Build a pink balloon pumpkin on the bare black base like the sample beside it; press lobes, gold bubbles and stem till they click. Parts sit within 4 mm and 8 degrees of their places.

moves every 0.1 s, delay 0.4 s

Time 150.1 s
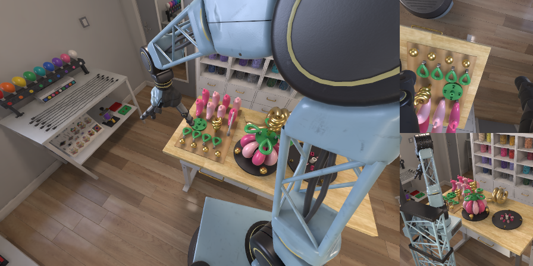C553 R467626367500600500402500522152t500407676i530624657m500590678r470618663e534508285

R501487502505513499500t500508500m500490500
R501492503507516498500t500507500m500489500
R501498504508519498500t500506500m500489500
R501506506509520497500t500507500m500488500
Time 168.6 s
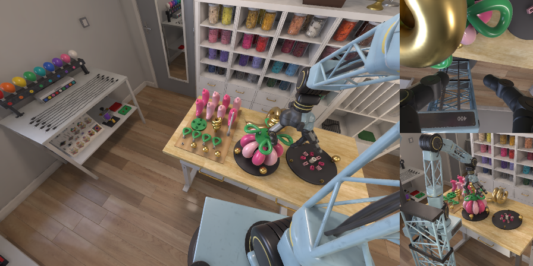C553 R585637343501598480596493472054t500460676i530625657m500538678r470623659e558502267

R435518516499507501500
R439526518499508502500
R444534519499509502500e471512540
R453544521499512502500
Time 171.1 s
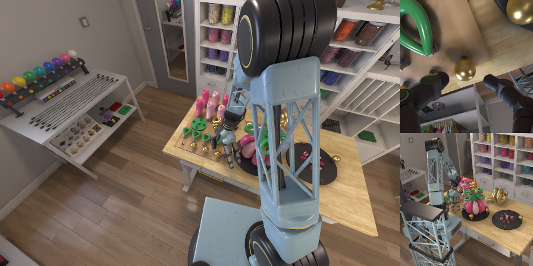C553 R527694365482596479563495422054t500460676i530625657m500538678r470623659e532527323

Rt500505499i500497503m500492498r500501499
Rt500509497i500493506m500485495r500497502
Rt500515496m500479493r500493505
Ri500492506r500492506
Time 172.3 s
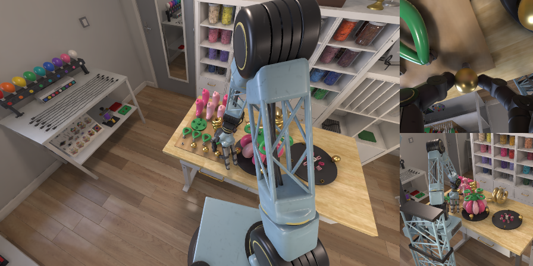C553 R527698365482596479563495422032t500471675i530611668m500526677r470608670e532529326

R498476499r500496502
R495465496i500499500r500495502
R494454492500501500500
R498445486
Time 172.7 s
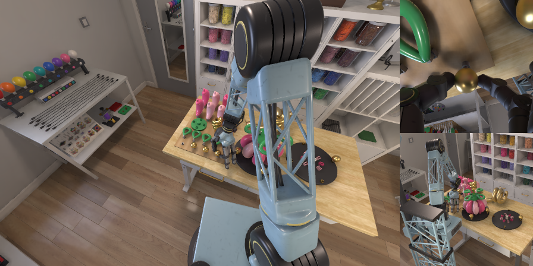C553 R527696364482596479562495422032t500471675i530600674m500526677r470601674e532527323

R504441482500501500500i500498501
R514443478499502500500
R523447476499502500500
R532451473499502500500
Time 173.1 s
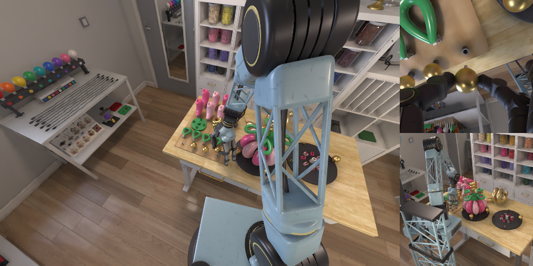C553 R525680362481596480562495421032t500471675i530598675m500526677r470596676e534516307

R539455471499503500500
R546460471499503500500
R550465472499503500500
R555471473498503500500
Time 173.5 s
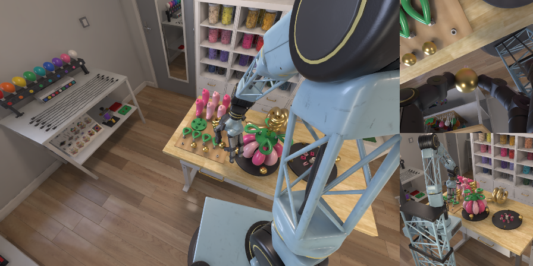C553 R530659355481596481560496420032t500471675i530596676m500526677r470595676e542508289

R559477474498503499500
R562485478499503499500
R564492482499503499500
R567499486499503499500
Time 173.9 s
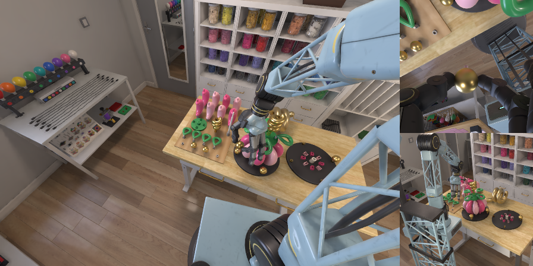C553 R548642343480596482556497418032t500471675i530596676m500526677r470595676e555502267

R568505489499503499500
R567512493499503499500
R566517497499503499500
R562521504499503499500
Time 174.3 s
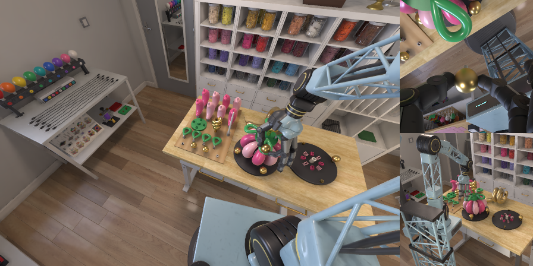C553 R573635334478596483552496415032t500471675i530596676m500526677r470595676e561501256

R556524508499503499500e503514564
R551527511500503498500
R544531515500503498500
R540534518500503499500
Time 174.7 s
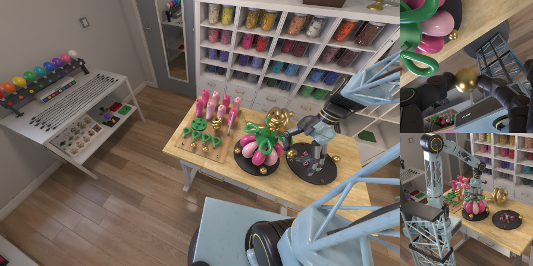C553 R600638331477596483549496413032t500471675i530596676m500526677r470595676e562502268

R535539523500503499500
R529543527
R524548530500502499500
R520554532500503499500
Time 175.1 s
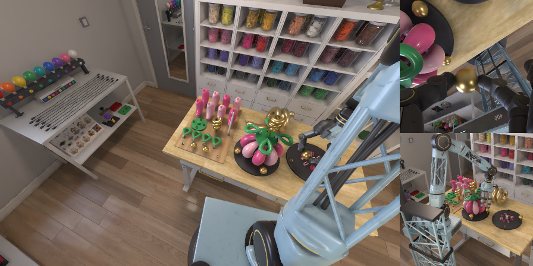C553 R621649335477596483545495411032t500471675i530596676m500526677r470595676e565509294

R515555529
R509551522501501499500
R505541514
R502529508
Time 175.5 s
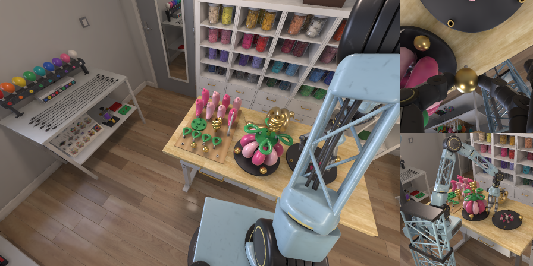C553 R633666346476596483542494409032t500471675i530596676m500526677r470595676e574522318

R501517503
hold
hold
hold
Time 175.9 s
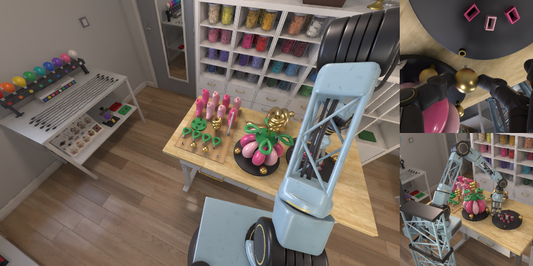C553 R638687356476596483540494408032t500471675i530596676m500526677r470595676e582538335

hold
R500501500501501500500
R500503500502500500500
R500504500503500500500
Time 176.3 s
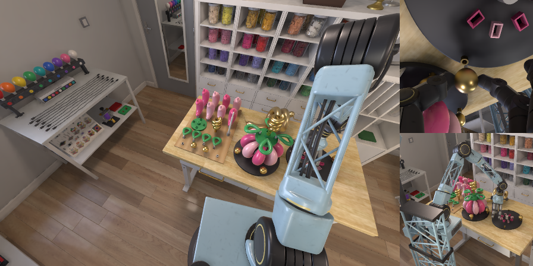C553 R638690356477596484540494408032t500471675i530596676m500526677r470595676e582538336

R499504500504500500500
R499504500
R500504500502500500500
R500505500
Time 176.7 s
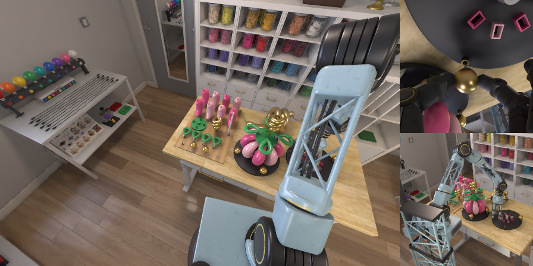C553 R637691356477596486539497408032t500471675i530596676m500526677r470595676e583538335

R500505500
R500504500
R500504500
R500505500
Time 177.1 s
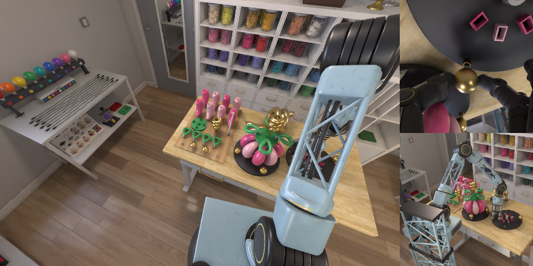C553 R637693356477597490539500408032t500471675i530596676m500526677r470595676e585538334

R500506500
R500505500
hold
hold
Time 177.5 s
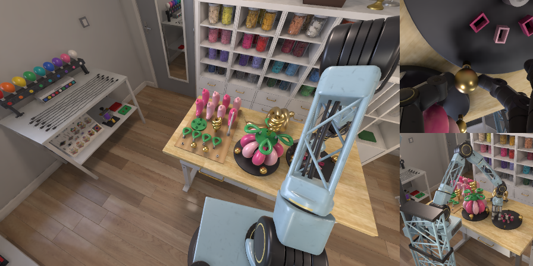C553 R637694356477597490539500408032t500471675i530596676m500526677r470595676e585538335

hold
Rt500506498m500490498
Rt500501500m500499500
Rt500499500m500500499
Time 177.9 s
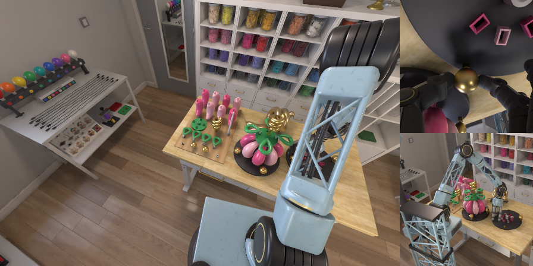C553 R637696356477597490539500408033t500471675i530596676m500527677r470595676e586539336

Rm500500499
Rt500499500m500500499
Rt500499500
R500499500t500498500m500501500
R500496500
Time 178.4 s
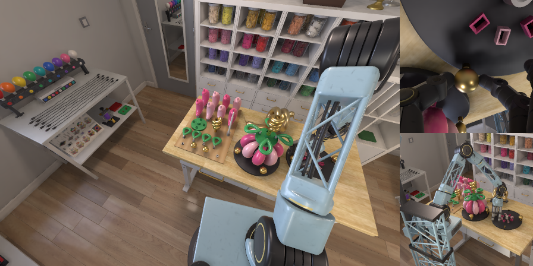C553 R637696356477597490539500408036t500470675i530596676m500529678r470595676e586539336

R500492500500500499500t500504499i500527482m500496499r500528482
R499488500500499497500t500510498i500521487m500487497r500522487
R499486500500499495500t500514496i500509494m500481495r500510495
R499486501500500494500t500499501i500511491m500503502r500512491
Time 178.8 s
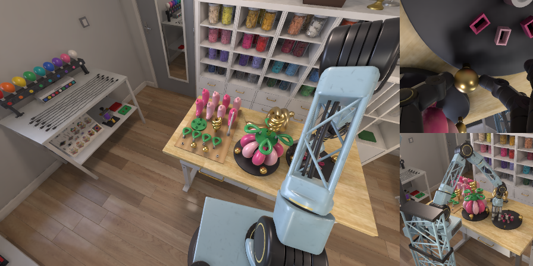C553 R637696356477597490539500408038t500468676i530596676m500530677r470595676e586539336

R500489501501500494500t500503500i500507495m500497500r500507495
R500492500501500494500t500507498i500502499m500489497r500501499
R499494500500499494500t500512497i500492506m500482494r500494505
R499495501500499495500i500492506r500492506
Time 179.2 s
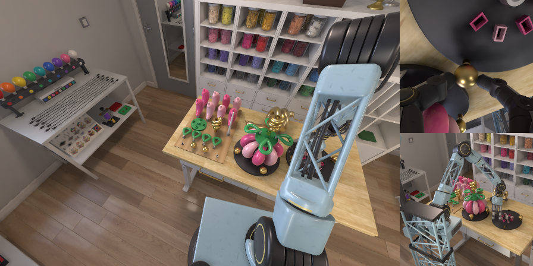C553 R637691356480597490540498408031t500471675i530615665m500525676r470615664e582536333

R499496501500500495500t500513496i500492506m500482494r500492506
R500498499500500496500i500492505r500492505
R500498500500500496500i500492505m500481494r500492505
R500499500500500497500i500492505r500493505
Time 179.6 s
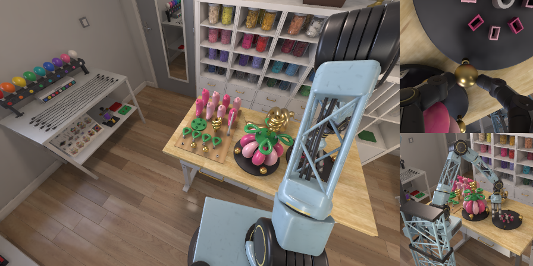C553 R637688357490599490540495409030t500472675i530615665m500525677r470617664e575532331

R500500500500500498500i500492505r500492504
Ri500492504r500495503
R500503500i500495502r500499500
R500505500i500497501r500497501
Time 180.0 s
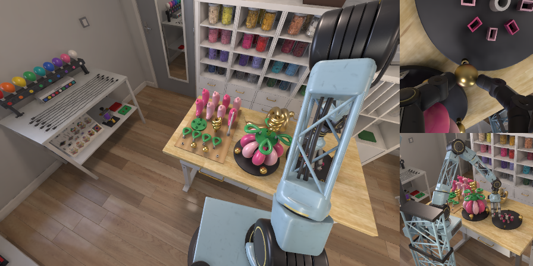C553 R637687357495599491540494408029t500472675i530607670m500525677r470608670e572531330

R500507500i500496501r500497501
R500507500
R500507500i500497501r500496502
R500507500
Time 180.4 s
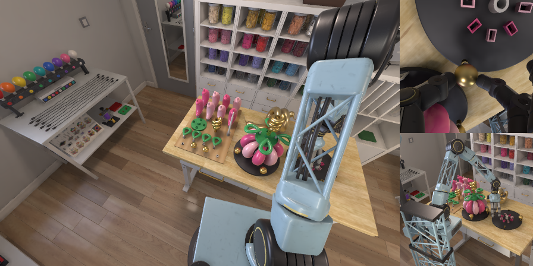C553 R637687357496600491540493408029t500472675i530598675m500525677r470602673e571531330

R500507500
R500507500
R500508500
hold
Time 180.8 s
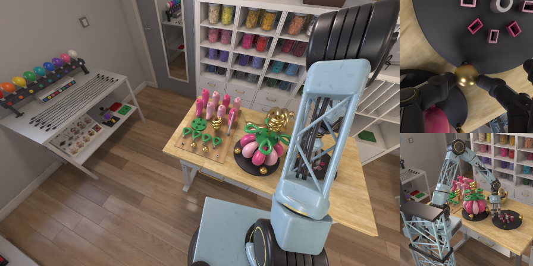C553 R637690357496599491540493409029t500472675i530595676m500525677r470599675e572532332

hold
hold
R500504499
R500501499
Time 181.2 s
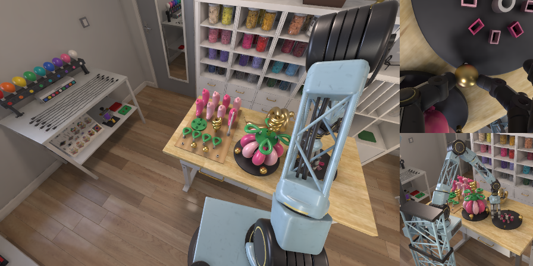C553 R638691357497600491540493408029t500473675i530595676m500525677r470596676e573533333

R500499500
R500498500500500501500
R499498499501500504500
R499498498502500506500
R500499498502500507500
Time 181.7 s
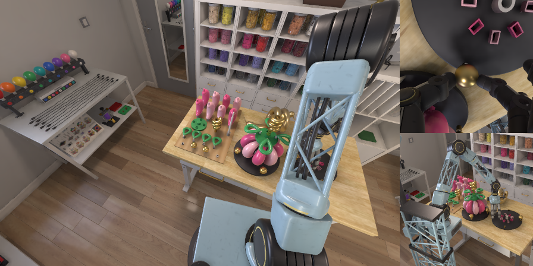C553 R637691357497600491540493409029t500473675i530595676m500525677r470596676e573533332

R500499498502500507500
hold
hold
R499500500
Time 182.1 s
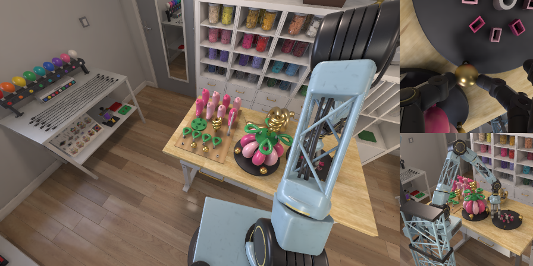C553 R637690356492599492540496408029t500473675i530595676m500525677r470596676e576532331

hold
hold
R500500500499500500500
R500500500498500501500
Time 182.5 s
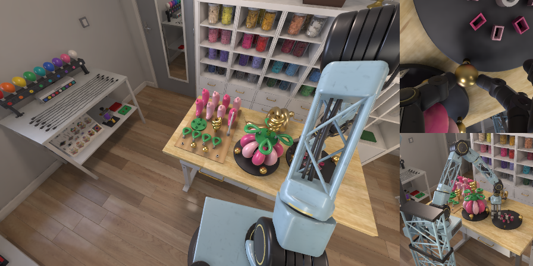C553 R637690356486599494540500408029t500473675i530594676m500525677r470596676e580532330

hold
R500501500499500500500
R500502500
R499504500
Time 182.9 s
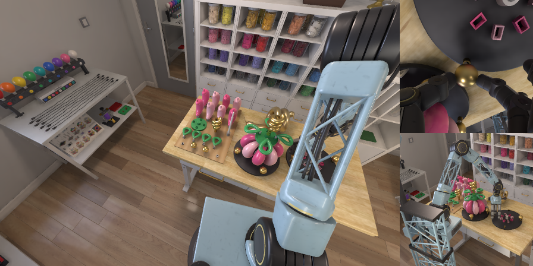C553 R637690356486599493540499408029t500473675i530594676m500525677r470596676e579532330

R500505500
R500505500
R500505500
R500505500
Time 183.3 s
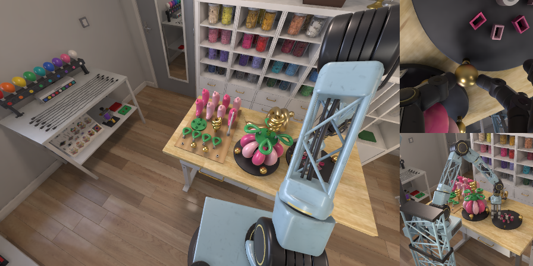C553 R637691356486599492540498408029t500473675i530594676m500525677r470596676e580534332

R500503500
hold
hold
Rt500509498m500486496r500499500
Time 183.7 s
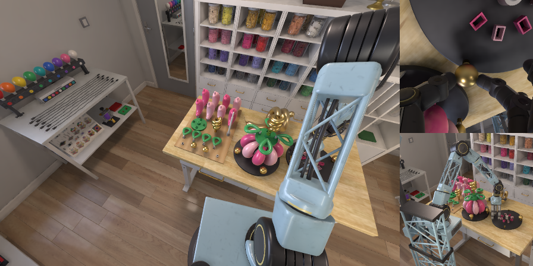C553 R637692356486599491540498408029t500473675i530594676m500525677r470596676e580534332

Rt500503499m500495499
Rt500499500m500501500r500501500
Rr500501500
Rt500499500
Rt500499500m500501500
Rt500497500i500502499m500503500r500502499
Rt500495500m500505500
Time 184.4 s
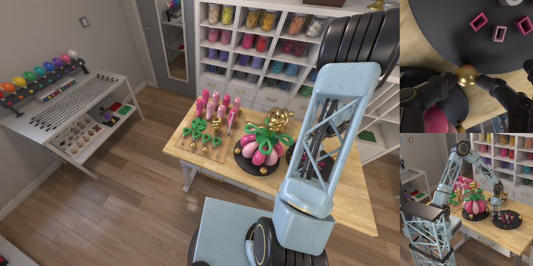C553 R637693356486599491540498408033t500471675i530594676m500527677r470596676e580535333

Rt500496500
Rt500497500i500513493r500514492
Ri500517491r500517490
R500498500t500499500i500521487r500516490
R500496500t500499500i500517488r500514490
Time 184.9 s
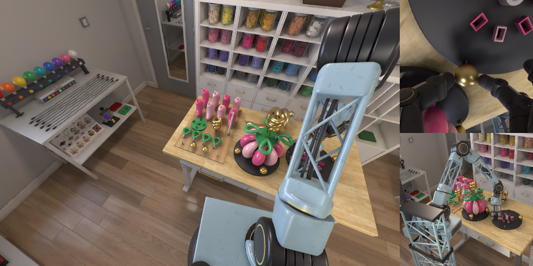C553 R637693356486599492540498408039t500468675i530596675m500530677r470598675e580535333

R500493500500500499500i500512491m500501501r500511491
R500491500500500498500t500501501i500508493m500500501r500509492
R499491500500500497500t500504500m500496500
R500493500500500497500m500495500
